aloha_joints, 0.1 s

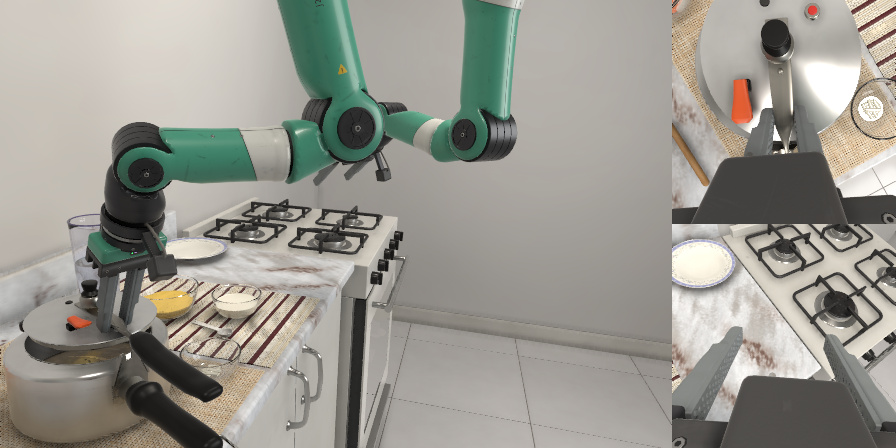R joints 5 -12 112 0 -49 -5, 398 -235 1152, 78 -7 -62, -3 -100 7, 80. L joints 75 -26 116 -159 79 115, 129 343 1050, 39 8 -92, 21 -98 1, 19. Torso joints 601. Base. Camera -520 504 1353, 75 -61 -26, -62 -78 4
[1.301, -0.462, 2.016, -2.772, 1.377, 2.009, 0.23, 0.088, -0.201, 1.953, -0.002, -0.853, -0.086, 1.00, 0.601, 0.000, 0.000, 0.000]

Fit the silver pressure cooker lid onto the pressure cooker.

[1.302, -0.435, 1.937, -2.768, 1.326, 1.988, 0.00, 0.086, -0.201, 1.952, -0.004, -0.851, -0.083, 1.00, 0.601, 0.000, 0.000, 0.000]
